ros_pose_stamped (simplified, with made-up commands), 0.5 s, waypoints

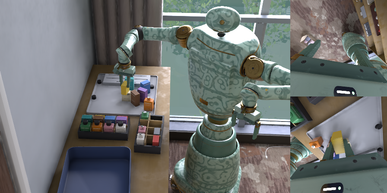R 416 -366 169, 1 -1 -100, 51 -86 1, 30. L 284 357 217, 0 0 -100, 0 -100 0, 110. Base. Camera 1517 1092 1352, -53 -62 -57, -76 65 0
right_pose: {position: {x: 0.4162, y: -0.3663, z: 0.1690}, orientation: {x: 0.964, y: 0.265, z: 0.002, w: 0.005}}
right_gripper: {position: 0.0301}
left_pose: {position: {x: 0.2841, y: 0.3574, z: 0.2169}, orientation: {x: -1.000, y: 0.000, z: 0.001, w: 0.000}}
left_gripper: {position: 0.1100}
base: {forward: 0.0000, left: 0.0000, turn_left: 0.000}

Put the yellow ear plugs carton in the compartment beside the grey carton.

right_pose: {position: {x: 0.4235, y: -0.1679, z: 0.1679}, orientation: {x: 0.938, y: 0.348, z: 0.000, w: 0.000}}
right_gripper: {position: 0.0271}
left_pose: {position: {x: 0.2842, y: 0.3576, z: 0.2168}, orientation: {x: -1.000, y: 0.000, z: 0.000, w: 0.000}}
base: {forward: -0.0001, left: 0.0000, turn_left: 0.000}
